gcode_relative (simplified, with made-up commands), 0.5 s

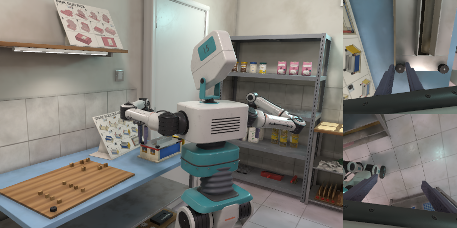R 220 -439 172, 0 0 -100, 0 -100 0, 128. L 587 135 109, 0 0 -100, -82 -57 0, 32. Base. Camera -1027 819 635, 86 -47 -19, -48 -88 3

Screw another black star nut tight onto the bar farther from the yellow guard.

T2 G91 G1 X0.0 Y0.0 Z0.0 A0.0 B0.0 C0.0 S12.7
